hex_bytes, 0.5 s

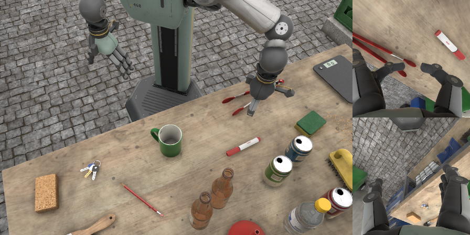R -237 725 701, 0 100 0, 94 0 -35, 126, tips 0 -75 145, 23 74 147, 0 74 147, -23 74 147. L 273 785 574, 2 100 5, -48 5 -87, 30, tips 0 28 129, 23 -102 129, 0 -20 129, -23 -102 129. Camera 880, 0 83 55, 100 0 0

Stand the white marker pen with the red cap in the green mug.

8008008008008008000008008008008008008008008008008008008008A995A8728217D03A4C258008008008007F07F78008008008007EF7F7
